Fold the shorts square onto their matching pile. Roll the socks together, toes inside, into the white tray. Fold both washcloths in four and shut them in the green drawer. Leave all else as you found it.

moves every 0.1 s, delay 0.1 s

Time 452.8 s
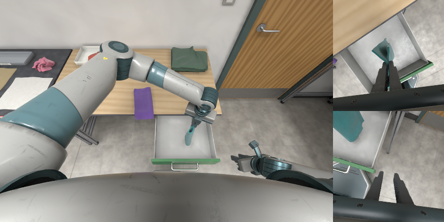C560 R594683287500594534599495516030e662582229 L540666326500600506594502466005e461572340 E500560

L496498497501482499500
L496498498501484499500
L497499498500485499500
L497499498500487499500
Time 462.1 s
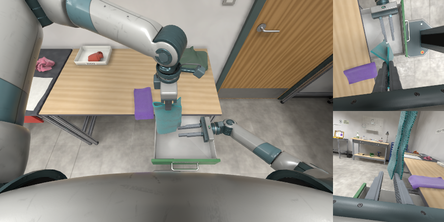C560 R518670317401510495495500600030e627628255 L504613322500600500500500400005e424529342 E500560

R498500503
R498500503500497500500
R496500502
R493500501
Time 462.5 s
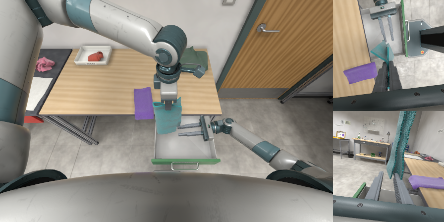C560 R518670319401510493493500600030e625629258 L504614322500600500500500400005e424529342 E500560

R489500499
R486500499
R485500499
R485500499
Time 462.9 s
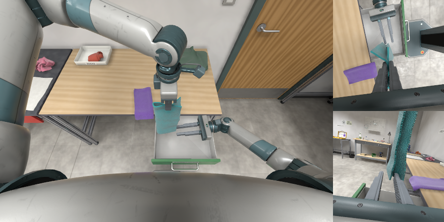C560 R515670319401510492492500600030e623630258 L504613322500600500500500400005e424529342 E500560

R487500499
R489500499
Re498500505
hold
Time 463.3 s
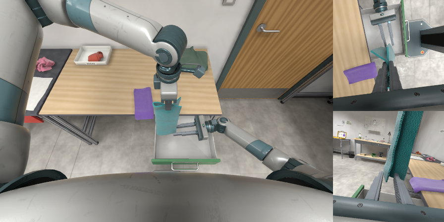C560 R511671319401510492492500600030e621631259 L505614322500600500500500400005e424529342 E500560

hold
R499499499500500500492
hold
R499499499500500500490
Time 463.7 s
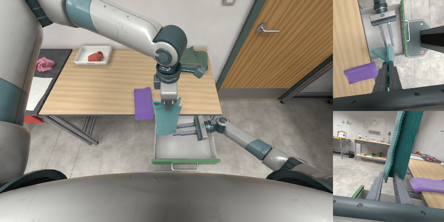C560 R510671319401510492492500600022e622631260 L505614322500600500500500400005e424529342 E500560

R499499499500500500490
R500499499500500499496
hold
hold
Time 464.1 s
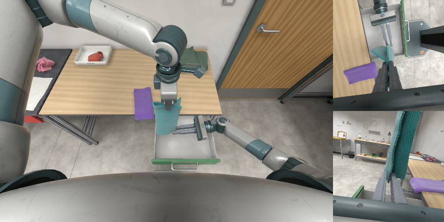C560 R510671319401510492492500600006e622630260 L505614322500600500500500400005e424529342 E500560

R499499499501500500503
R499499499501500500495
hold
R499499498500500500500
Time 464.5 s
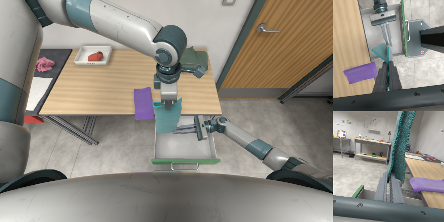C560 R511671319401511492492500600003e622630260 L505614322500600500500500400005e424529342 E500560

hold
hold
R499499499
hold
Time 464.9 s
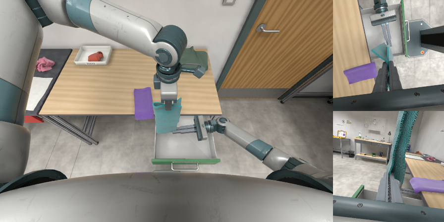C560 R511671319401510492492500600003e622630259 L505614322500600500500500400005e424529342 E500560

hold
hold
hold
hold
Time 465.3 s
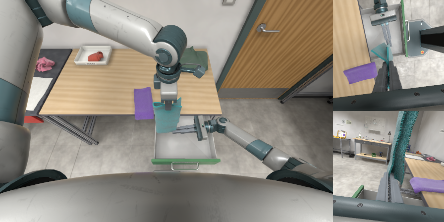C560 R511671319401510492492500600003e622630259 L505614322500600500500500400005e424529342 E500560

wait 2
R501500498499501500500 L499500499
R503501496498501499500 L499502499
R507502493496503498500 L499504499
R510502491494504497500 L499506498
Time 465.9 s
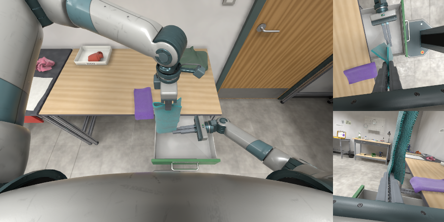C560 R511671318401511493493501600003e623630258 L505614322500600500500500400005e424529342 E500560

R512504490492505497500 L499508498
R513505490492505496500 L499510498
R510505491491506496500 L499511499
R508506493491506496500 L499512499
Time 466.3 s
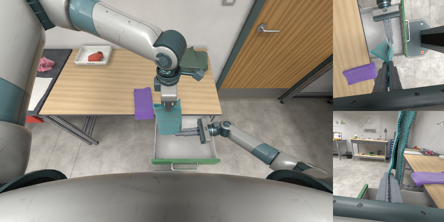C560 R515673315401514497499510599003e628627254 L504617322500600500500500400005e424532343 E500560

R504507495491505495500 L499513499
R502510497491504494500 L498515499
R500513498491504493500 L498517499e501510501
R500516499491504493500 L499520499
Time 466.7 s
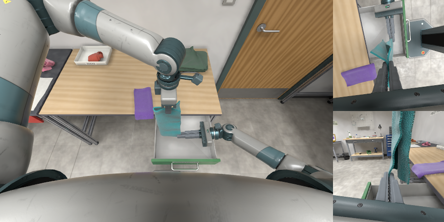C560 R517676314402521501506522597003e631625253 L504623322500600500500500400005e425535343 E500560

R500519498490504492500 L499523499
R500521498490505492500e504494511 L499525499
R500523499489505491500e503494512 L499527499
R500525499489505491500e501495513 L500529499
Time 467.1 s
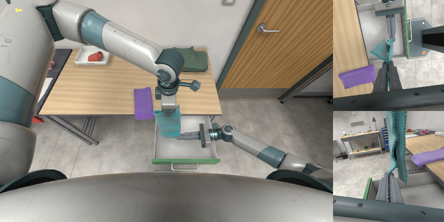C560 R517682314404529503513531594003e632624255 L504630322500600500500500400005e426541344 E500560

R500527499489505490500 L500531499
R500528499489505490500 L500531499
R500529499488505490500 L499532499
R499529499488505491500 L499531498
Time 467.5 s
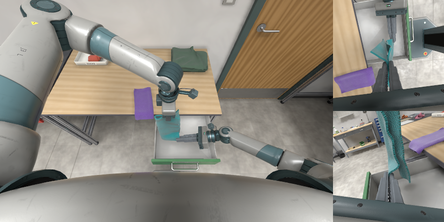C560 R517693313409541504523543587003e631623259 L505643322500600500500500400005e427549344 E500560

R499529499489505491500 L499531499
R499528498490504492500 L500530499
R500526498491504492500 L500529499
R500525499491504492500 L500527499
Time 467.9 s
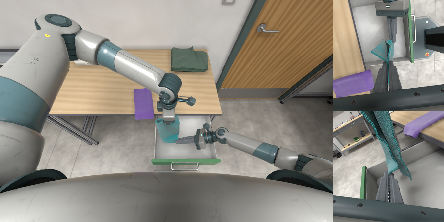C560 R517702313413548503531550581003e629624263 L505652322500600500500500400005e428558343 E500560

R500522499492504493500e494499518 L500524499
R500520499492503494500e493500517 L499522499
R500518499493502494500 L499519499
R499515499495502495500 L499515499e502508499
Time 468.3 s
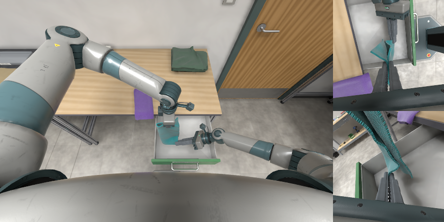C560 R518710313417555502538555574003e627624268 L505661322500600500500500400005e429563342 E500560

R499511499496502496500 L499511498
R499506499 L499507498
R499503499
hold
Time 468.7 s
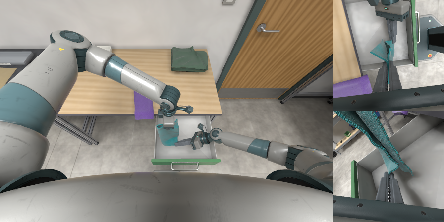C560 R518713313419558501542557571003e626624270 L505665322500600500500500400005e429565342 E500560

hold
hold
hold
hold
R500500499498501499500 L499502500
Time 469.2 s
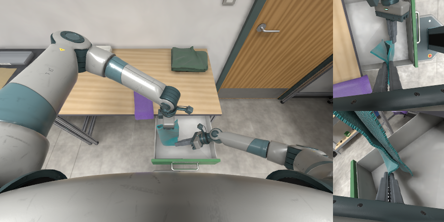C560 R517714313419558501542557571003e626624270 L505665322500600500500500400005e429565342 E500560

R500502500497502499500 L499504501499500500500
R500504501495504498500 L499509502498500500500
R499506502493506497500 L500512503497500500500
R500507503491508497500 L500516504497501499500
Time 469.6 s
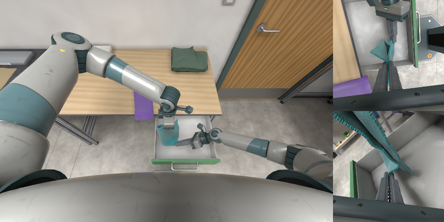C560 R518715313420560500544559567003e625624272 L505667322500600499500499400005e429567342 E500560

R500507503489508496500 L500517505497501499500
R500507503489508496500 L500518506497500499500
R499505504489508496500 L500517507497500500500
R500504504490508497500 L500517507496500500500
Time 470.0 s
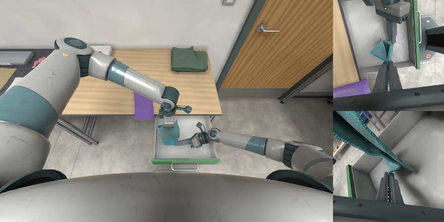C560 R518717315422563500553565555003e624623275 L505673325501600495500495400005e429571341 E500560

R500503504490509497500 L500515508
R500502504491509498500 L500514509497500500500
R499501504490509498500 L500514510497500500500
R500501504490509498500 L500514511496500499500
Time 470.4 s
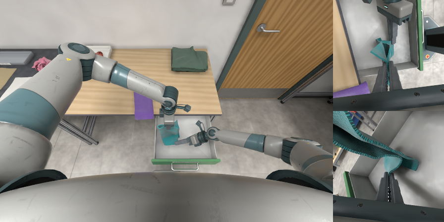C560 R518719316424565501560569539003e624622278 L506679328500600490500490400005e430574340 E500560

R500501505490508498500 L500514512496500499500
R500501505491508498500e497495513 L500514513497500499500
R500500505491508498500 L500514513497500500500
R500500505492507498500 L500513512497500500500
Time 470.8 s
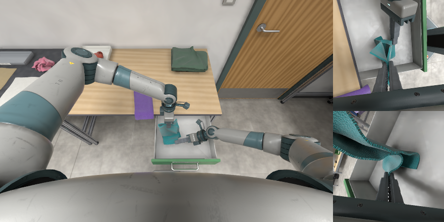C560 R518719318425567501564572527003e623620282 L506684332501599487500487401005e431578339 E500560

R500500504493506498500 L500513512497500500500
R500500504494506499500 L499514512e508507498
R500500505494505499500 L499515512501500500500
R500501504495505499500 L499516513503500500500
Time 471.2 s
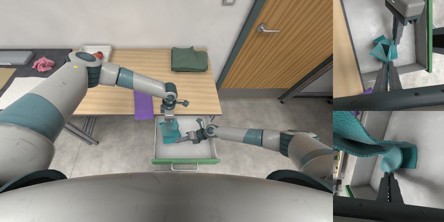C560 R518720320427568500567572516003e622619284 L506689337500599483500483401005e433580338 E500560

R500501505495505499500 L500516513505500500500
R500501504495505499500 L500517514505500500500
R500500505495504499500 L500516514505501500500
R499500504496504499500 L499516513505500500500
